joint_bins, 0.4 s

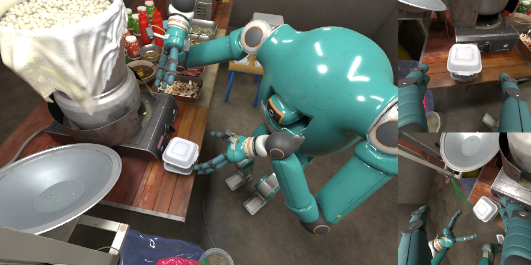R joints 59 52 27 136 84 -109 168, 447 -233 352, 59 49 -64, -11 -74 -67, 126, tips 0 -75 145, 12 74 146, -12 75 147. L joints 50 18 -32 139 -154 91 -76, 404 -59 167, 46 -64 -61, -82 -58 0, 126, tips 0 75 146, 12 -74 146, -12 -75 146. Torso joints 387. Camera 631 192 736, -35 -47 -81, -83 56 4

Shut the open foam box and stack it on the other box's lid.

128 128 128 128 128 128 128 255 128 128 128 128 128 128 128 128 128 129 128 128 129 128 130 129 255 128 128 128 128 128 128 128 128 128 128
